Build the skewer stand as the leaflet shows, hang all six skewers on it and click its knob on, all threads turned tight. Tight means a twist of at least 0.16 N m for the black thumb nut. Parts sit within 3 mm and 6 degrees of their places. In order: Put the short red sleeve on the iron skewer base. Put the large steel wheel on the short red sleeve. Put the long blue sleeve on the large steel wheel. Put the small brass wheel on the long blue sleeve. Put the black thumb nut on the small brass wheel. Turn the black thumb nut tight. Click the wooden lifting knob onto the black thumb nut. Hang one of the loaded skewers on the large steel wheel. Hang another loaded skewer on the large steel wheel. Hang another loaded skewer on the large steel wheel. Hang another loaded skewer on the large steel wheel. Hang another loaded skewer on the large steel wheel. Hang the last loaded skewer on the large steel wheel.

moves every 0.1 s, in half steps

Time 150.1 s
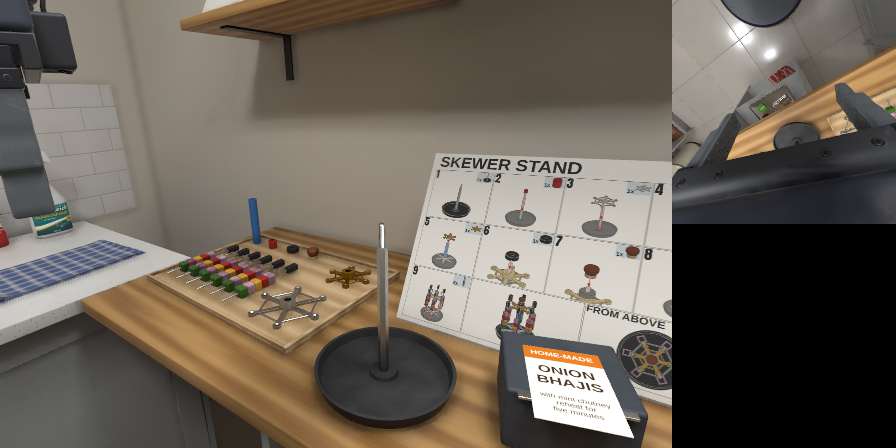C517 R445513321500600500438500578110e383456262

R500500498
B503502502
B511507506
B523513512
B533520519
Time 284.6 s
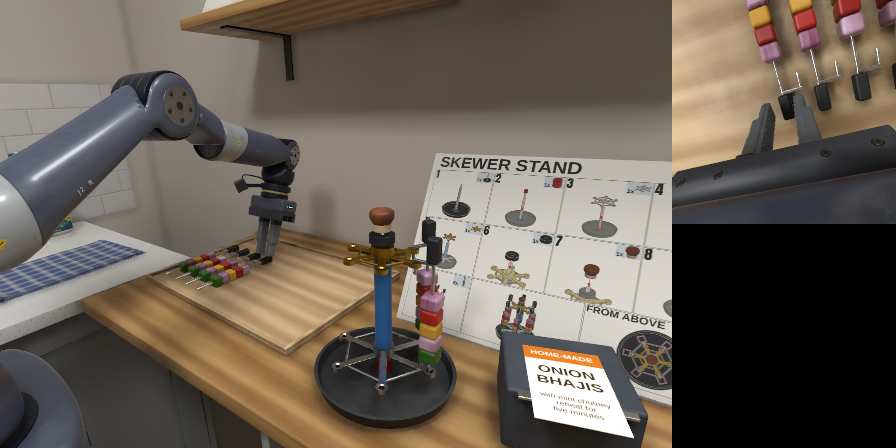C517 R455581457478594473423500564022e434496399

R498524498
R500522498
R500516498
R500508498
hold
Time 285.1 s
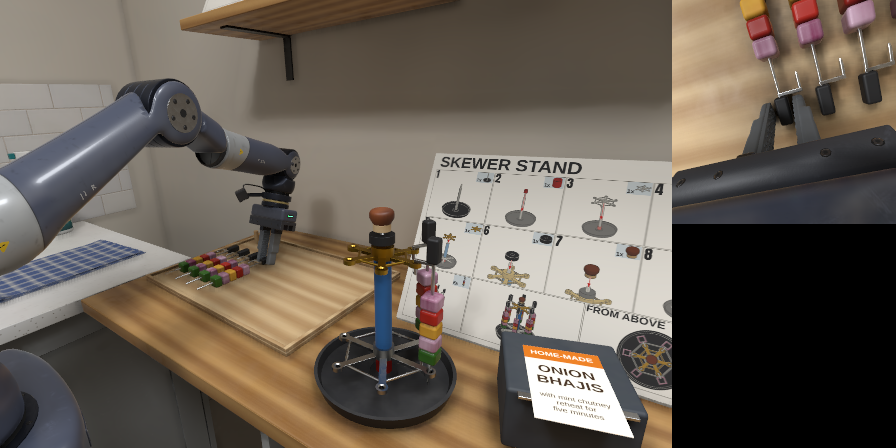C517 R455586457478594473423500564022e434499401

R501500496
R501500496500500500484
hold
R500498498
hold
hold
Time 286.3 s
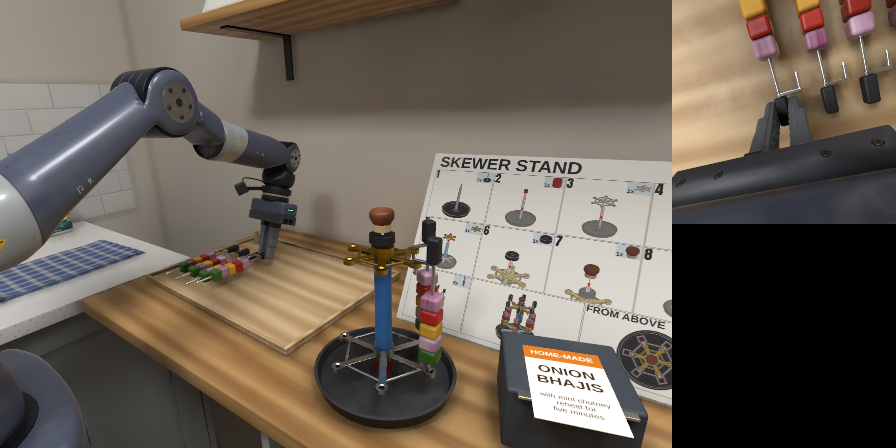C517 R456581454479594474423500564013e434494398

R518448436506506497500
R527448421511510491500
R530452411516514484500
R530454407521520477500
R532456407524524473500
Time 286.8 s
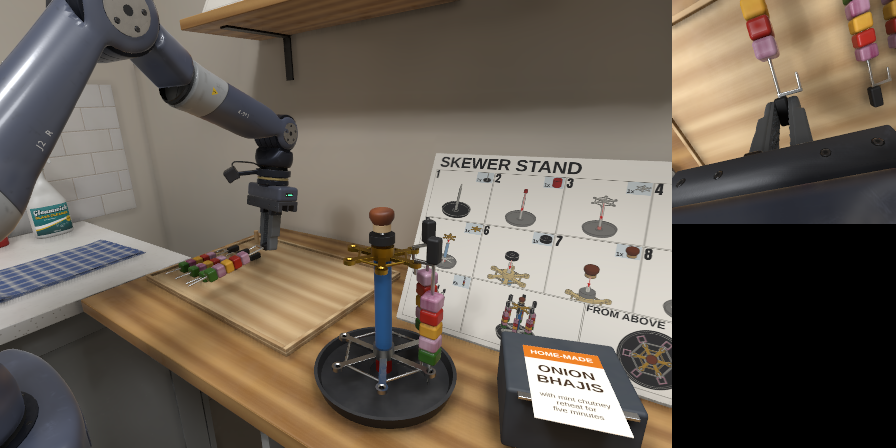C517 R463568434488599489431500572013e431467377

R534458410522526471500
R534458408522526469500
R535456406523526467500
R537456404521526466500
R539458404517526466500
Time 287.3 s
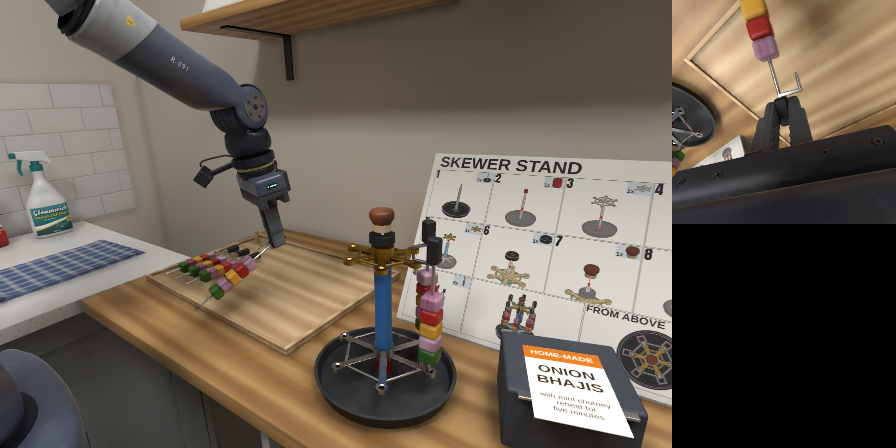C517 R473556409518598510451500587013e419448350

R539458404515526464500
R541456404513526463500
R541456403513526463500
R543458401511526461500
R541458403507526461500
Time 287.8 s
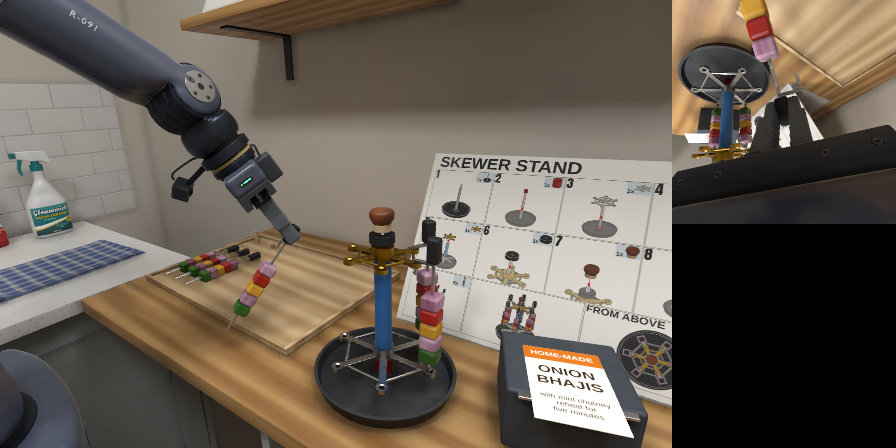C517 R485544383553583515473500596013e404442330

R540458406505526462500
R540458408505526462500
R540460412503524464500
R539462414503524464500
R542462413501524464500
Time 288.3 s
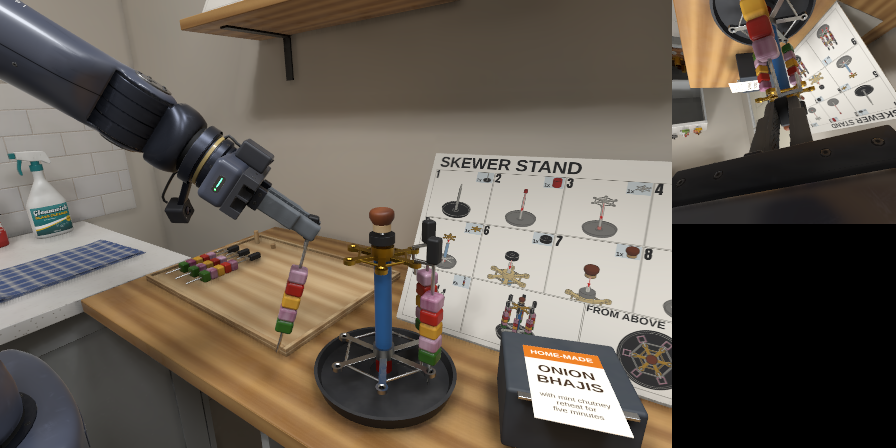C517 R495534358580560503496500600013e395442322

R546462413498524466500
R553468422498522467500
R558478439498518471500
R557494467499512478500
R550506490498506486500
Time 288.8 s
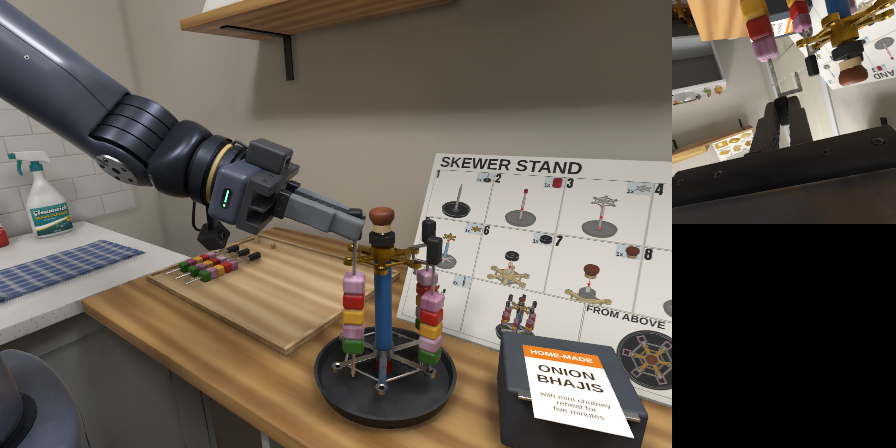C517 R508529340592538489513500599013e403442326

R535512509499504492500
R520514517
hold
hold
R500498500
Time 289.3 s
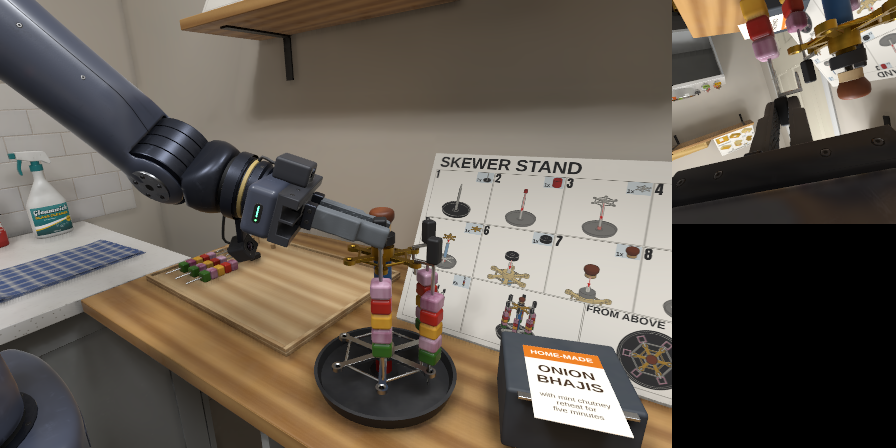C517 R513531342593534487514500599013e411443330

hold
R500500500
hold
R500500500
hold
R500500500
R500500500
hold
R500500500
hold
R500502502500498502500
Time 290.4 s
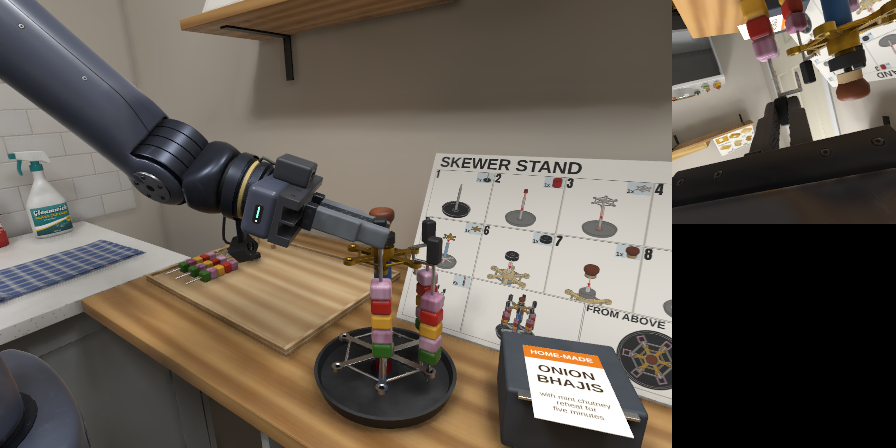C517 R513531343593534487514500599013e412443330

R501508504
R501512504
R502514502500498502500
R500518502
R500520500500500500500
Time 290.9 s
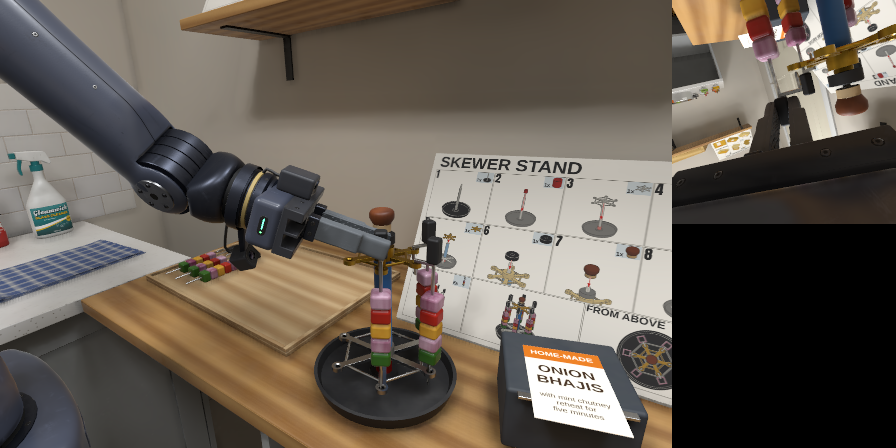C517 R513536344593536488513500599013e415444331

R500522500
R500520500
R500514500
R500508500
hold
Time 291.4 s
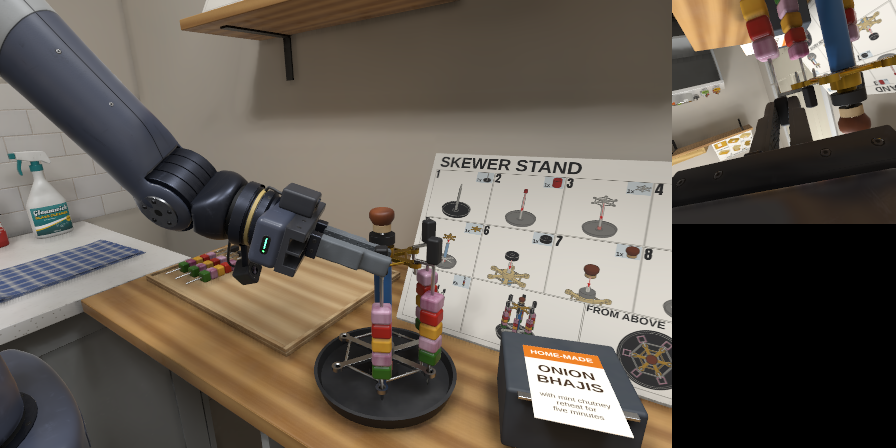C517 R513540344593536488513500599013e420445334

hold
hold
R498498498500500500510
R498498498500500500507
R500500500
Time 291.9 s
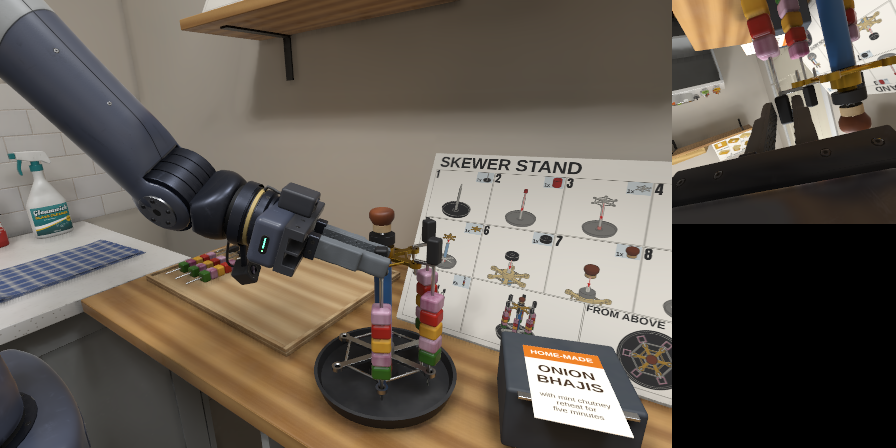C517 R513539344593536488513500599020e420445333

hold
R500494500500500500511
R500484498
R496470501500500498510
R489456507
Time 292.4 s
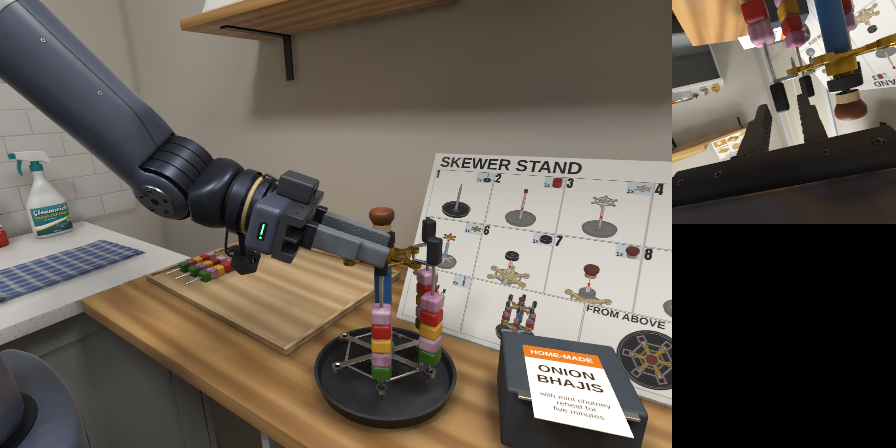C517 R513535344593535488513500599031e416444332

R473454521500500502500
R455462538499498504500
R440484557500494512500
R430506570501488522500
R427524577502482531500
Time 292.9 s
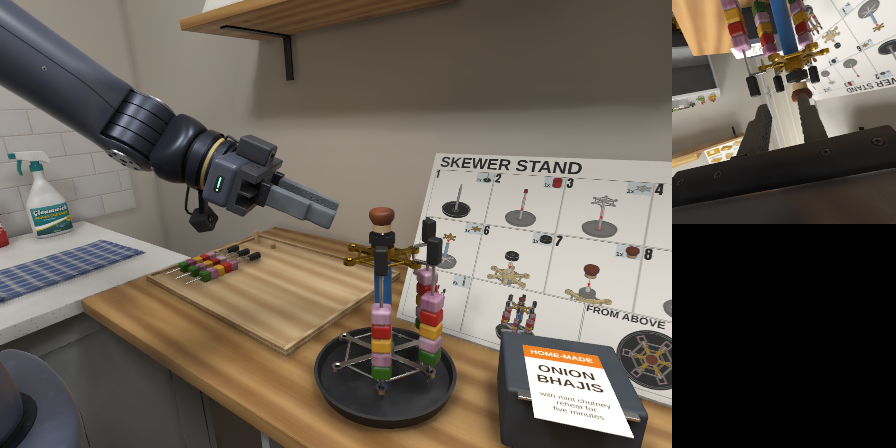C517 R498530358589546494506501600031e400442326

R427534583501476538500
R430538588499474542500
R431540592499472542500
R433542594497472542500
R435544592494472544500
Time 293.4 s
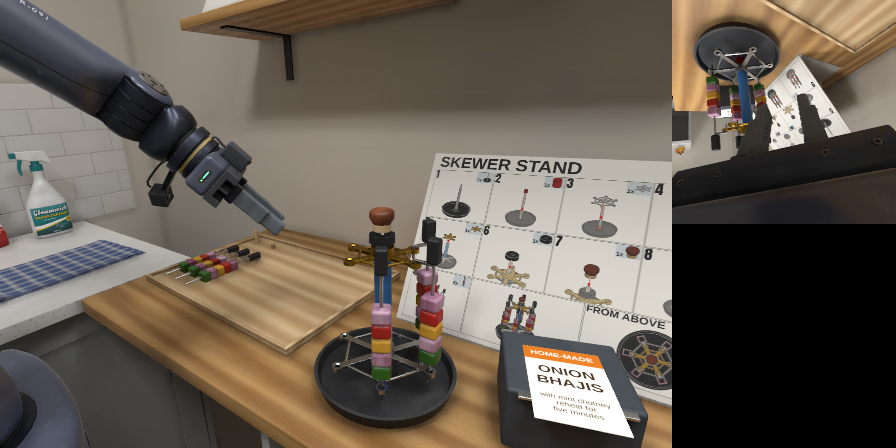C517 R478540383565575511482501598031e398442324

R439546593490472543500
R443546595488472543500
R445544596486472543500
R447544594487472541500
R451544594485474540500
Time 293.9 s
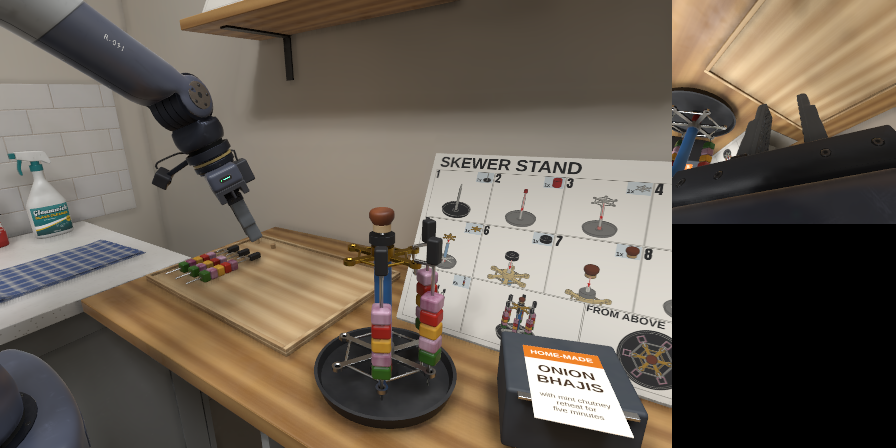C517 R463551406532594513459501591031e409444341

R455544595481474540500
R459546596479472540500
R463546596477472537500
R467544595475472535500
R471544595474472533500
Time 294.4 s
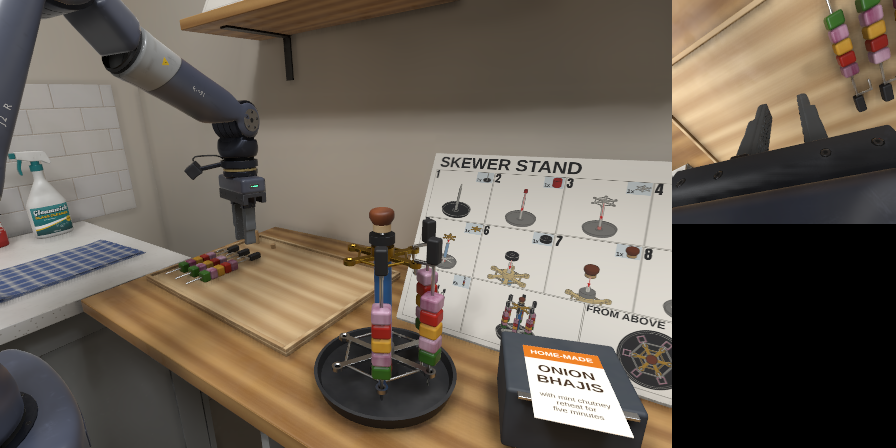C517 R451564435494600493434501575031e422458370

R478542594474476531500
R482542594479480525500
R486542589484484518500
R492542580489490511500
R496534562495496505500
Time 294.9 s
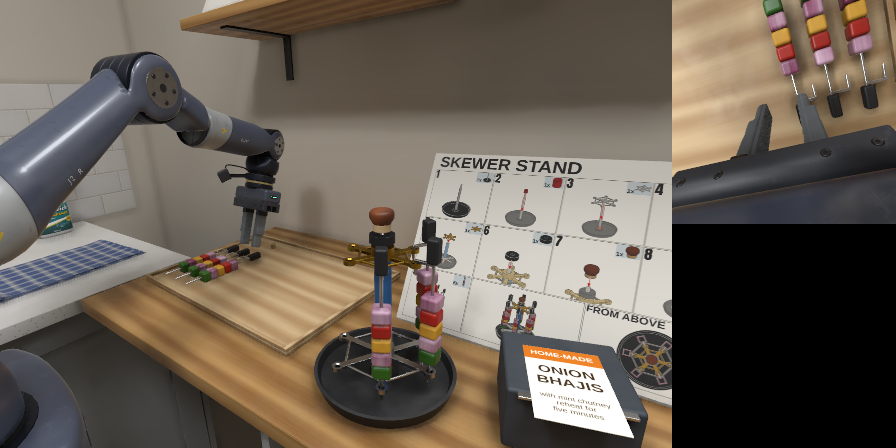C517 R447576459479594473423501564031e429490398

R499524540
R501514522
hold
hold
hold
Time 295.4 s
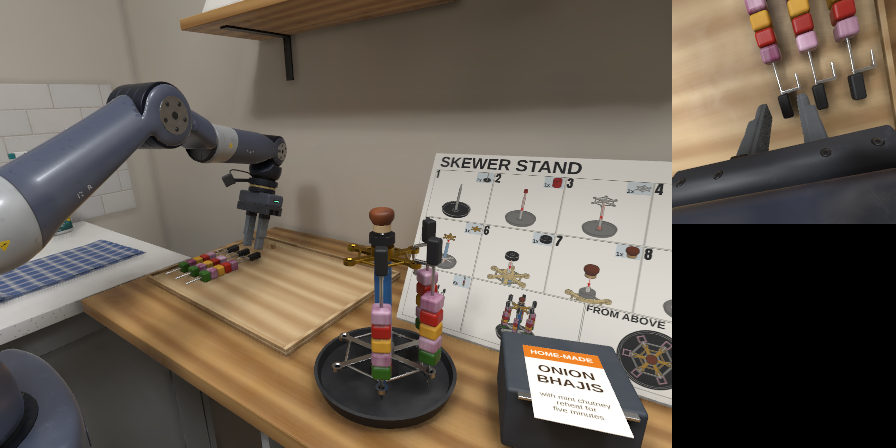C517 R446579464478594474423500564031e430499403

hold
hold
R501496496
hold
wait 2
R500504498500500500497
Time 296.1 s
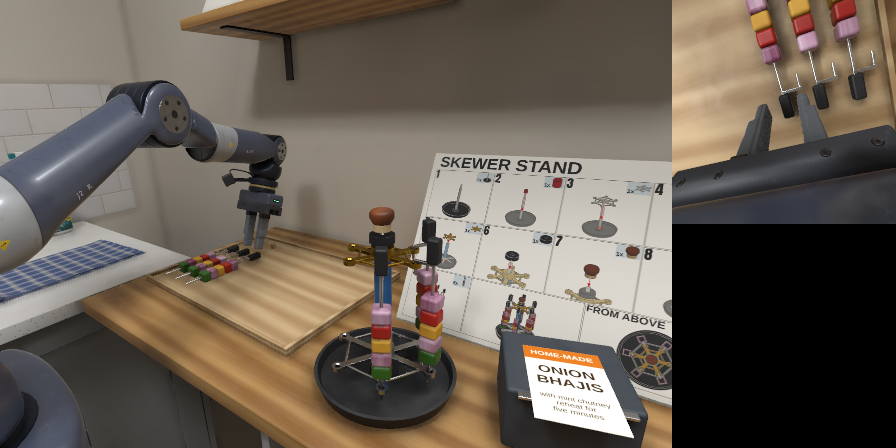C517 R447578464478594474423500564031e430499403

R501510496500500500493
R501518496
R500522498
R500524498
R500520498
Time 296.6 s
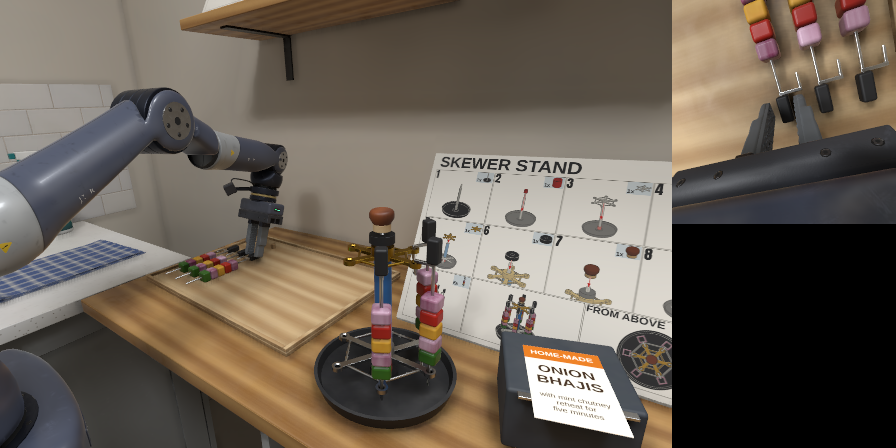C517 R447584464478594474423500564024e430501404

R501514496
R500508498
R500504498
hold
hold
R501498496500500500482
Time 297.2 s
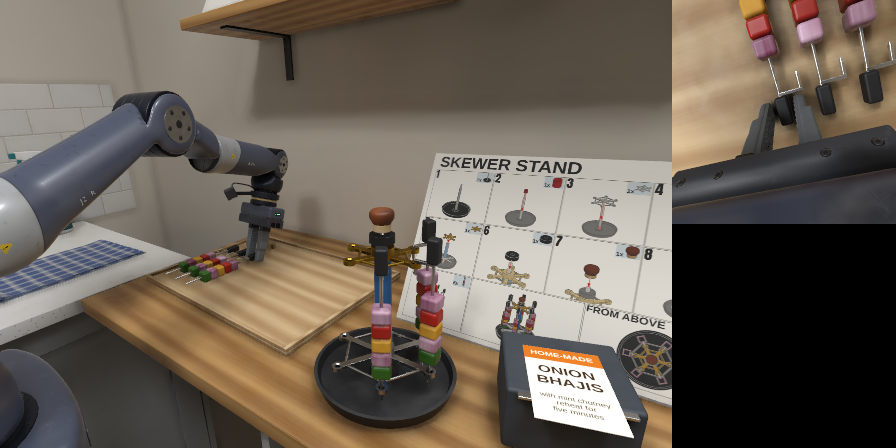C517 R447586464478594474423500564024e430503404

hold
hold
R500498498
hold
hold
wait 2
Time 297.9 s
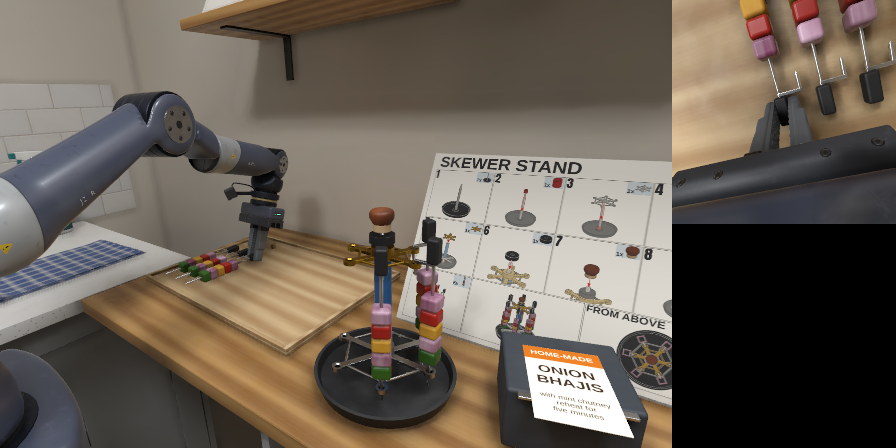C517 R447586464478594474423500564013e430503404

R500492498
R501484496
R503470490504504497500
R509460481507512493500
R517452466512524487500
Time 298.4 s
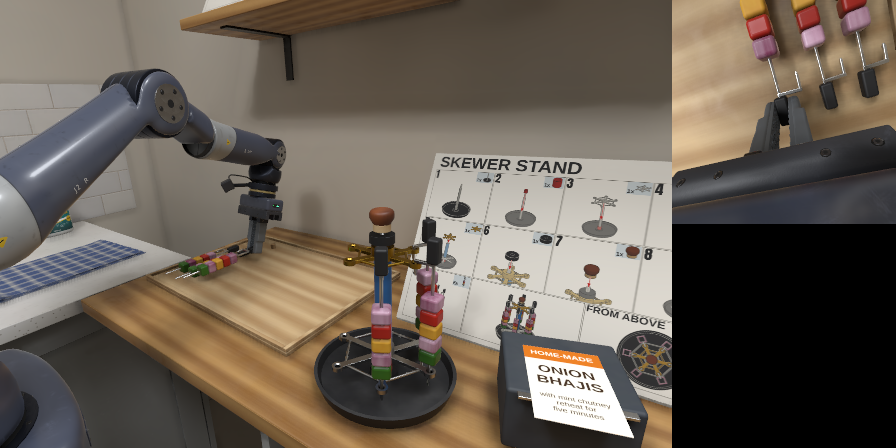C517 R448580461481596479428501569013e430495401

R527448449516534482500
R533446430519540476500
R537450418518544472500
R538452412516548468500
R540454408513548465500
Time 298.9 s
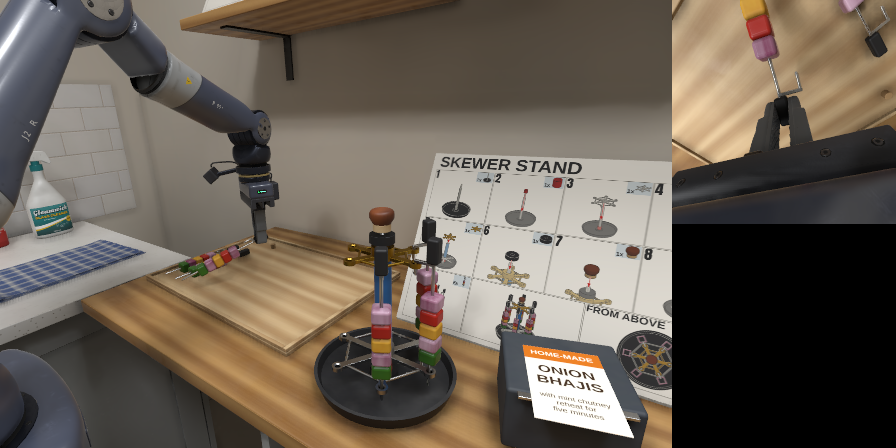C517 R457567444499600499458501591013e425465379

R540456408511548465500
R540456406507548465500
R543454405503548464500
R543454403501548464500
R543456403497548463500
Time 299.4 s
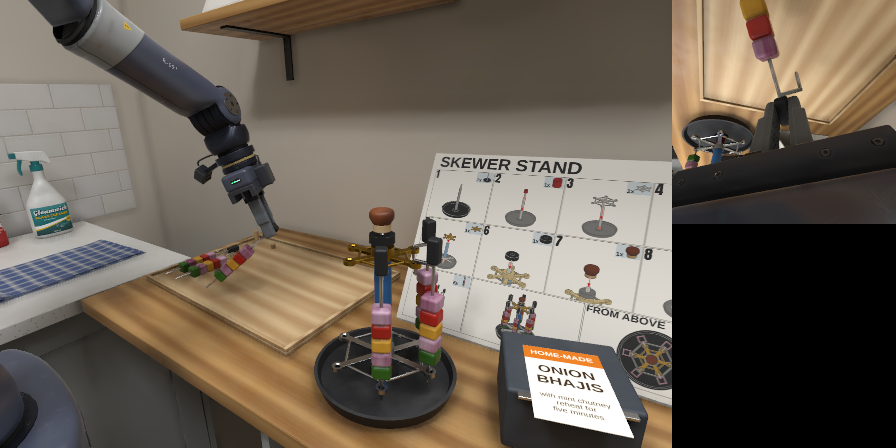C517 R470554416535593497507501600013e417450358

R543456403493548463500
R545456401491548464500
R546456397487550464500
R544456397483550463500
R542454397480550465500
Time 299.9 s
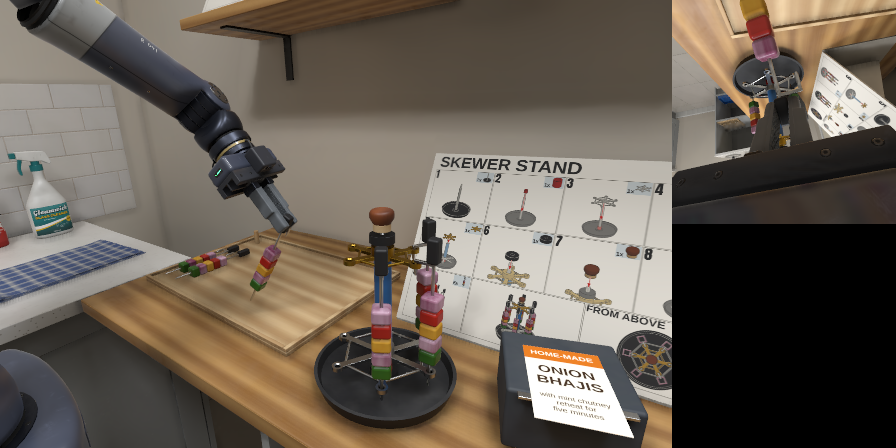C517 R482543390556576467550500587013e413447350

R542456397478550469500
R542458397476550471500
R542460399471550472500
R542462399469550476500
R538472410470546480500
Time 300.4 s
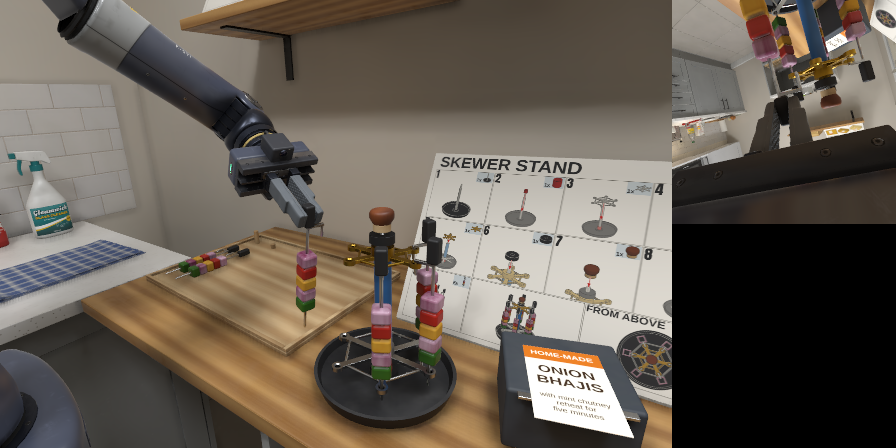C517 R493532362548549428583500555013e421450353

R534482428472540484500
R527492449477530489500
R518498470487518494500
R508500485492510497500
R501500494
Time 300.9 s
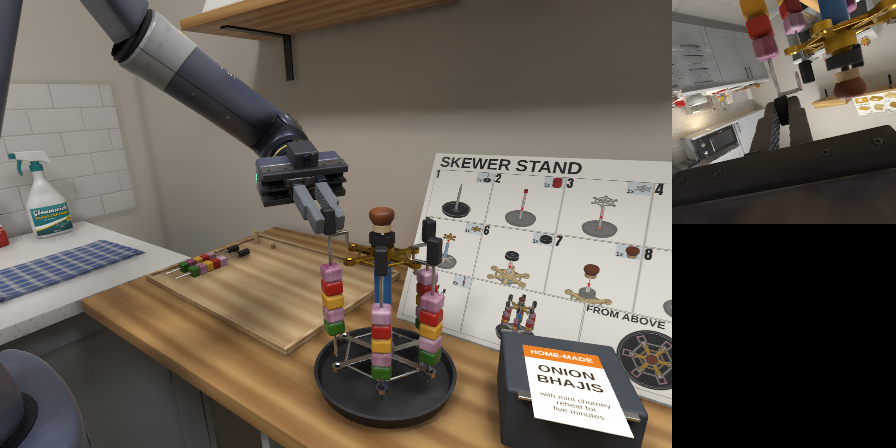C517 R499531352535535413593500537013e432455357

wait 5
R498500500
hold
hold
hold
R500500498
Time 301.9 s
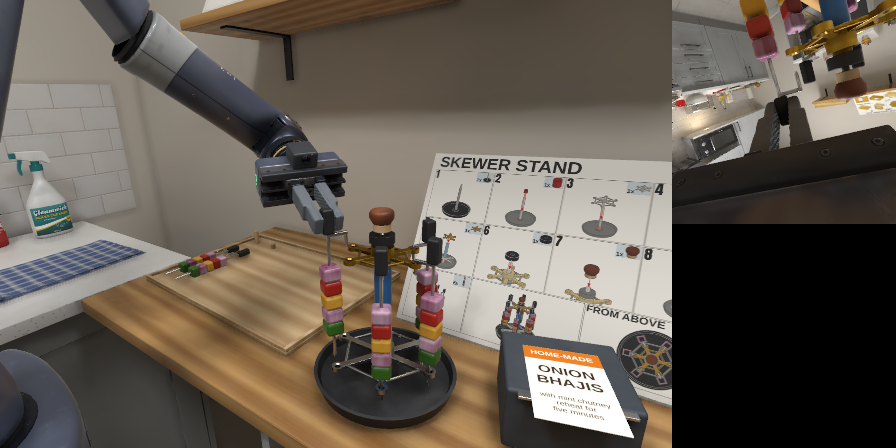C517 R498531352535535413593500538013e432455358

R502504498500498500500
R504508499
R503512496
R503516496
R500520498
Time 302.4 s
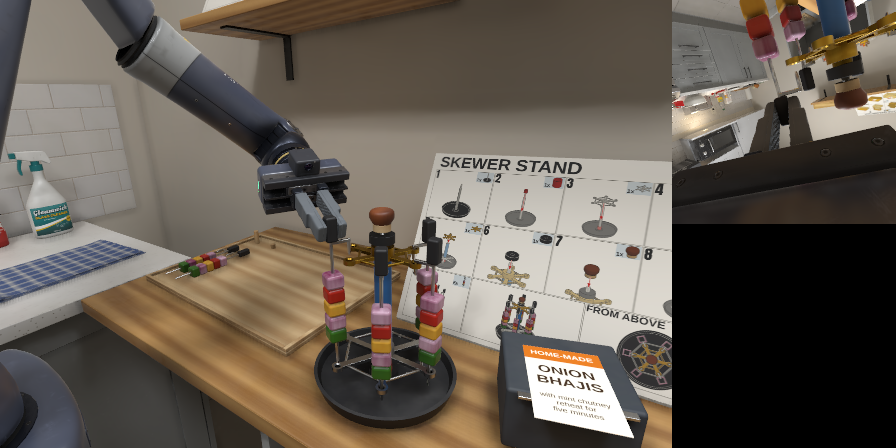C517 R499534352536535413592500538013e433456359

R500522500
R498520500
R498516498
R498510498
hold
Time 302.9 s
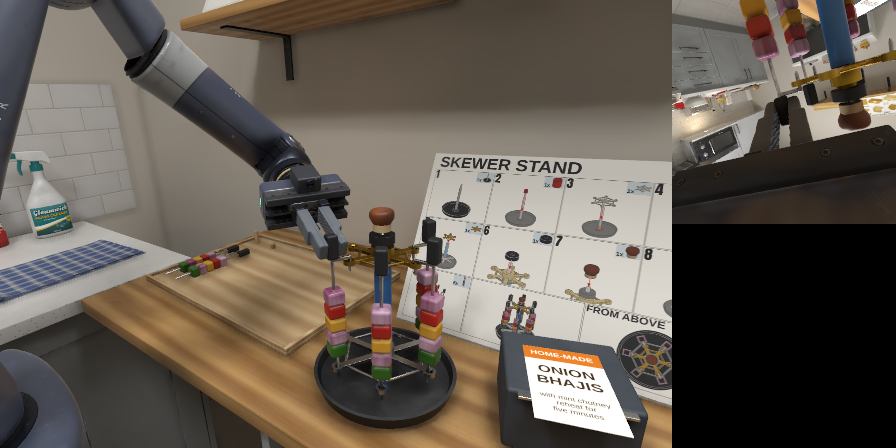C517 R499539352536535413592500538013e435458361

R500500500
hold
hold
R498498498500500500510
hold
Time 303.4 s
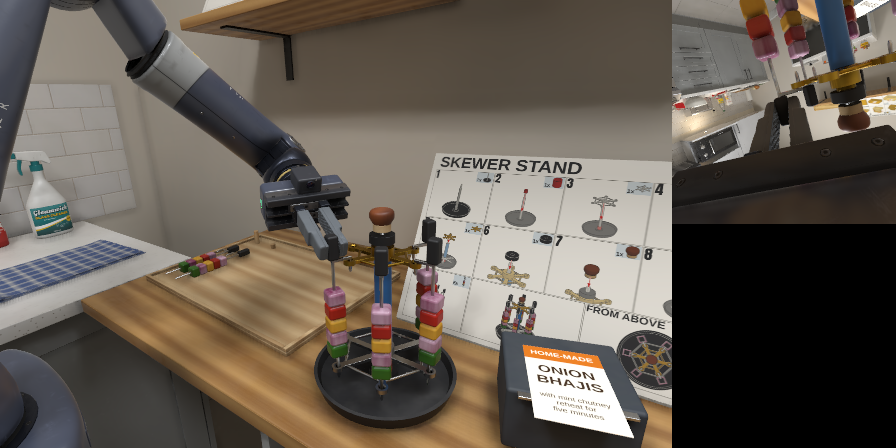C517 R499539353536535413592500538013e435458361

hold
hold
R500500498502500500500
R500500498510500503500
R498500498519500509500
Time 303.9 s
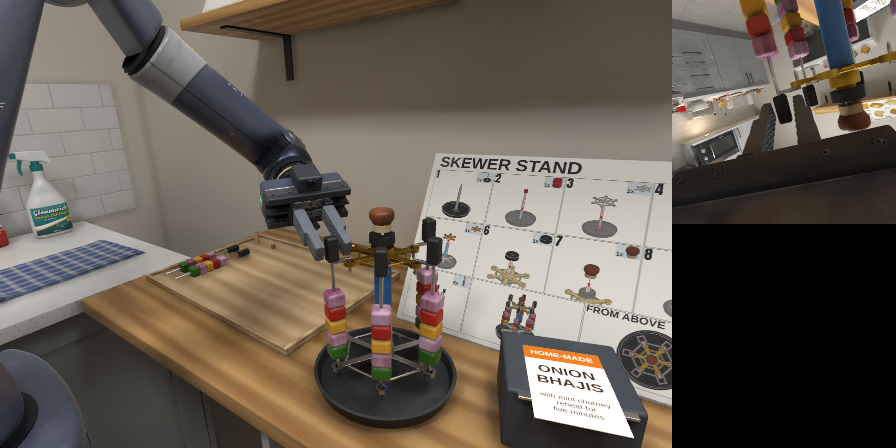C517 R499539353535539415592500538023e435458360

R496502497533500512500
R498502500544500516500
R498502500548500520500
R496502499548500520500
R496500501548502518500
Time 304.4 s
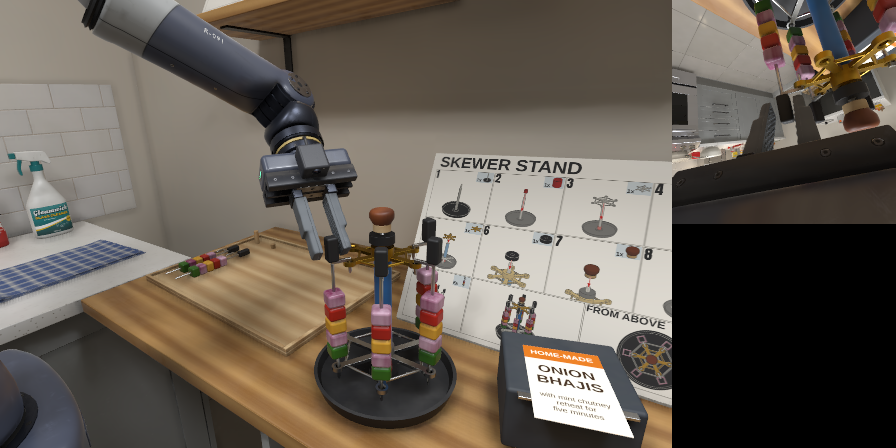C517 R498540353525575439592500538023e427450347

R498500502548502518500
R497500504550500521500
R497500504546500518500
R500498502537500513500
R500498502527500510484
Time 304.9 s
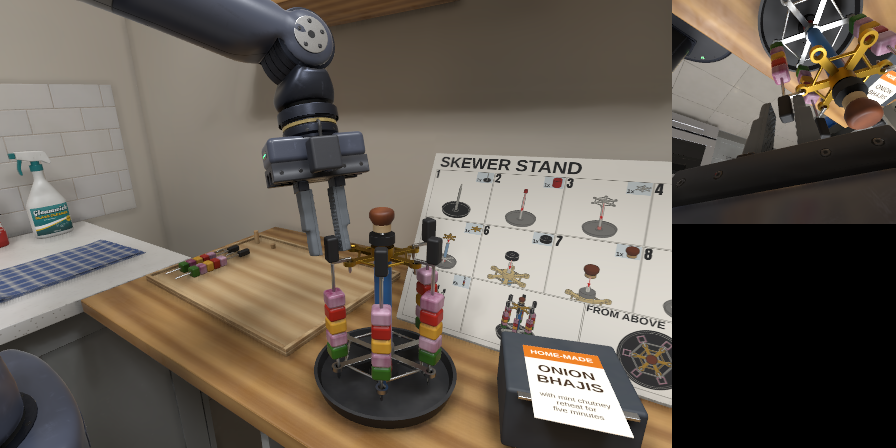C517 R498540354512595471593500538023e423446336

hold
R500498500504500501500
hold
hold
hold
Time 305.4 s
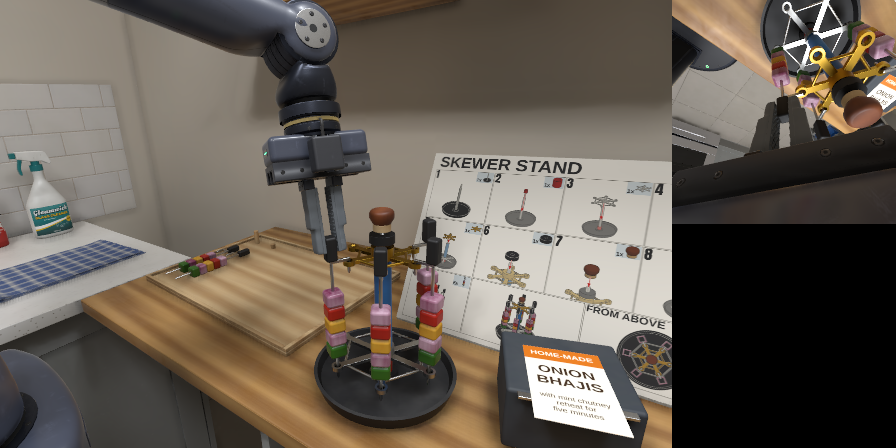C517 R498539354510597477593499537013e422446335

R498494500
R498486500
R498474500500496500500
R497464504500492500500
R494460511500480500500
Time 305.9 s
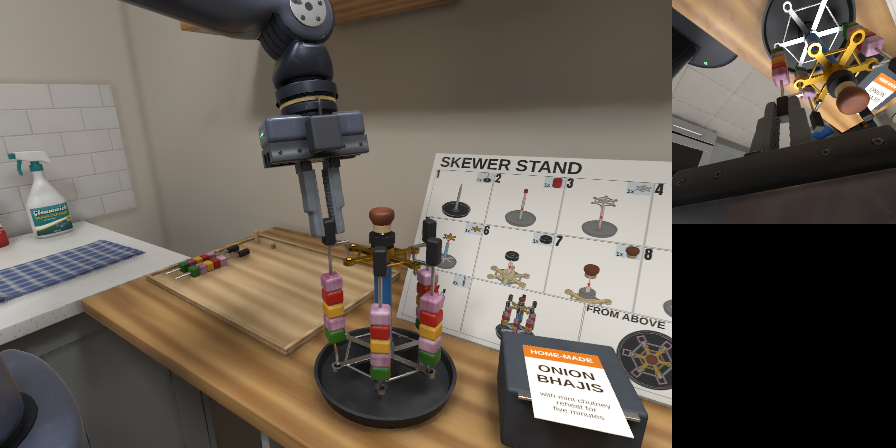C517 R498533355511597477591499542013e420445334

R489460521500466502500
R484464530500450502500
R481470540500438500500
R478474546502432500500
R478474547502430500500
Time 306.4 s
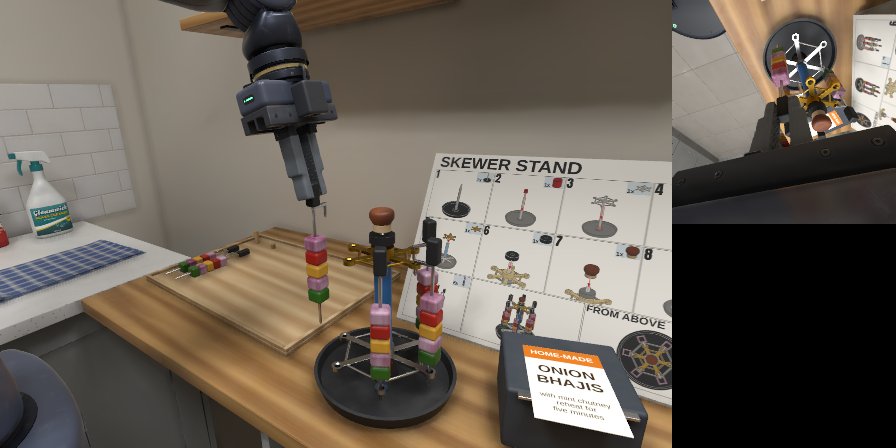C517 R493525365521597486556500583013e411443332

R480474548500430500500
R479474550500430500500
R481474550500432502500
R483474550500432500500
R485472551500430500500
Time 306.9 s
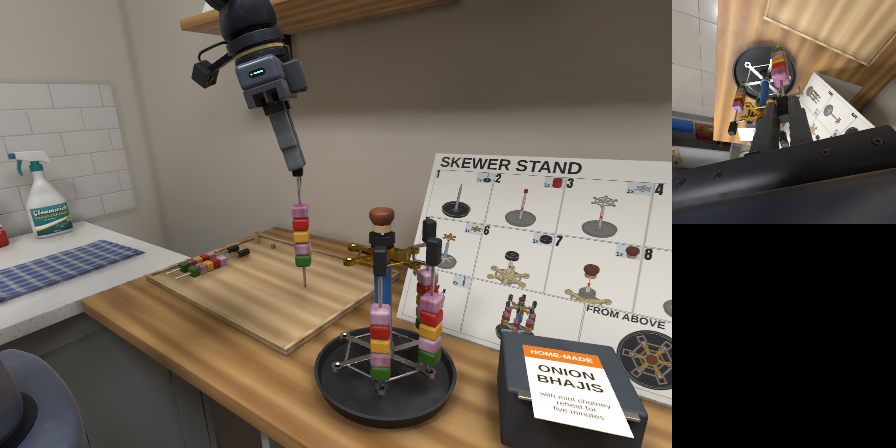C517 R488518378525597500500500600013e406442330

R487470551500430500500
R492468549500430500500
R498468546500430500500
R509468541500430502500
R520470535500430502500
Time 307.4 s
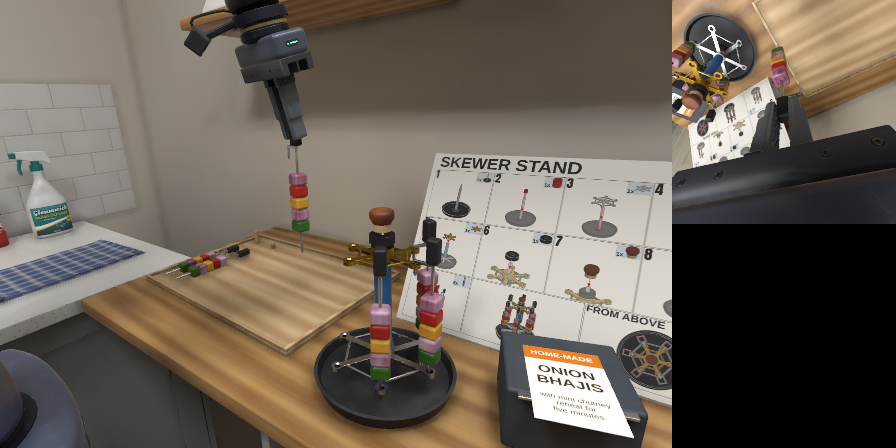C517 R487509392518597516433500574013e408443331

R533476525500430500500
R541482511500430500500
R545492498500430500500
R548500490500430500500
R547508482500430500500
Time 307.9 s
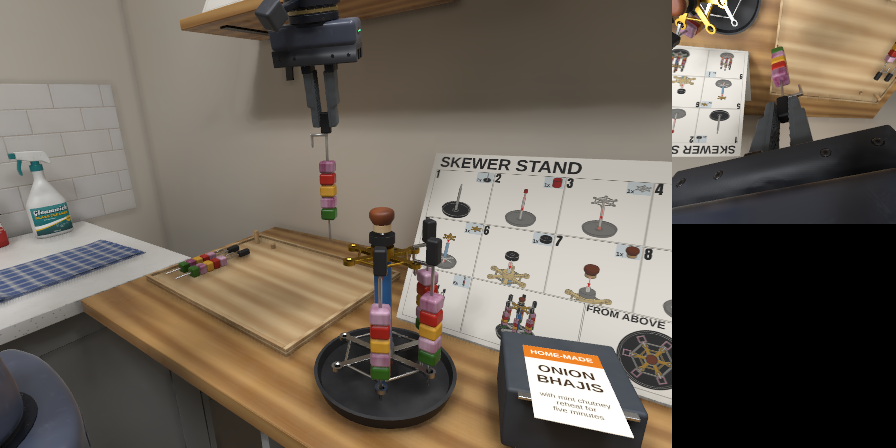C517 R499506393503597524401499516013e421446337

R545514478500430498500
R542518473500430498500
R538522473500430500500
R536528470500430500500
R532532470500430500500
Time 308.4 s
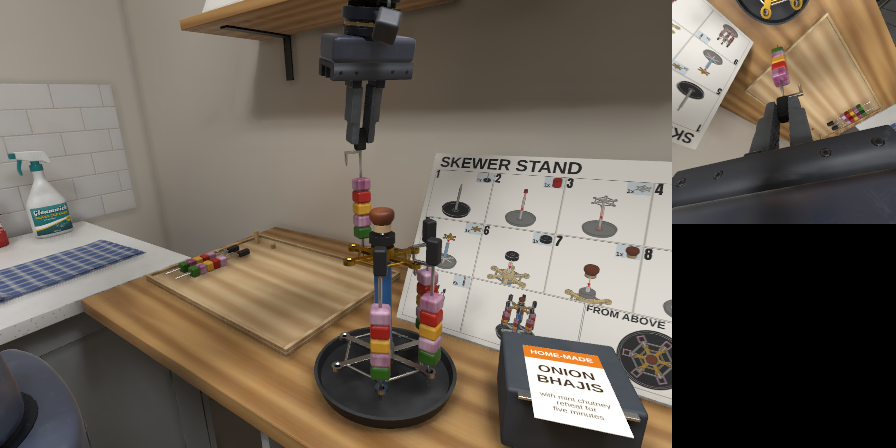C517 R509512387490597523409500458013e437452340

R528538471500430500500
R524542473500430500500
R520544474500430500500
R515546476500432500500
R509546479500436500500
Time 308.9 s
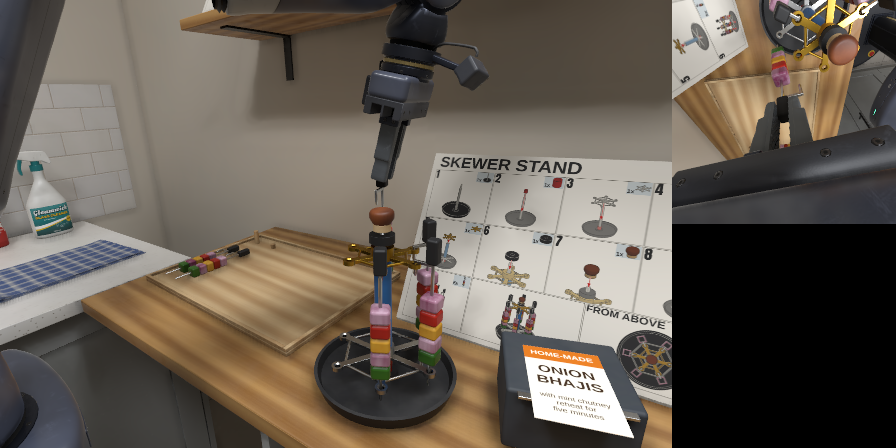C517 R516524380477597511454500411013e449460343

R504540484502444500500
R501528490500460500500
R501518492500476500500
R499508496500488500500
hold
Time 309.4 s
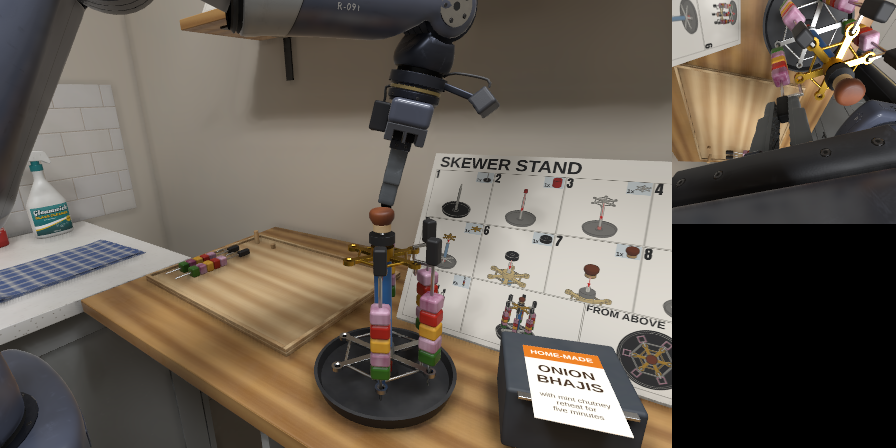C517 R517532377475597504486500401013e453463345

hold
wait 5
R496500497
R495502495502502500500
R495506495502504500500
R495510495502504500500
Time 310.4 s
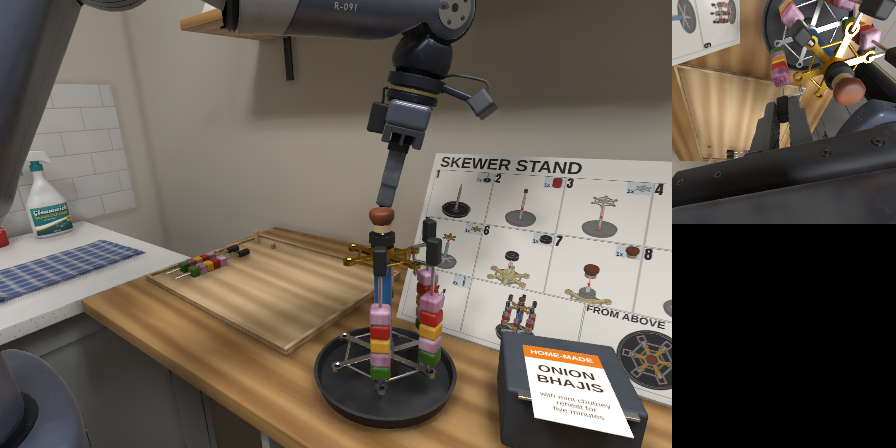C517 R516532377474597505485501401013e452462344

R497516496502502500500
R499518496
R498520498
R498520500500498500500
R498516500
